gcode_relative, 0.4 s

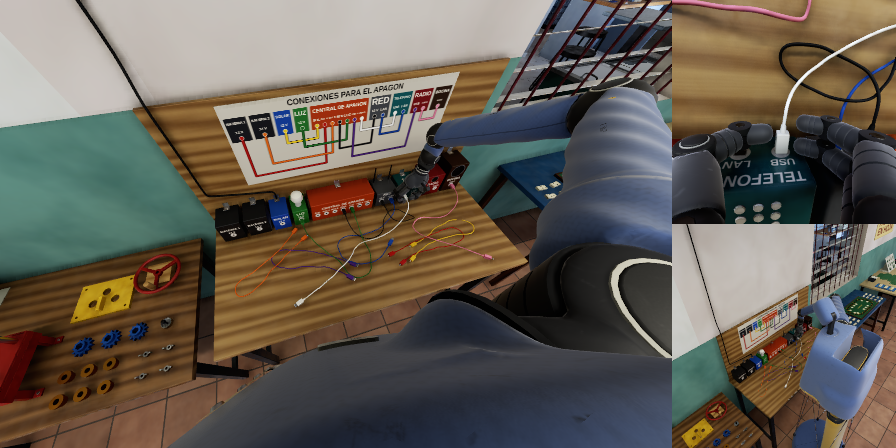R 715 -621 37, 1 14 -99, 6 99 14, 25, tips 0 -25 159, 15 23 160, -15 23 160. Base. Head -20 54. Camera 125 -35 883, 55 -20 -81, -34 -94 0

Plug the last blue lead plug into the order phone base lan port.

G91 G1 X-20.4 Y4.2 Z27.3 A-1.7 B0.1 C-2.4 S24.0
M100 (base) -0.2 0.1 0.0
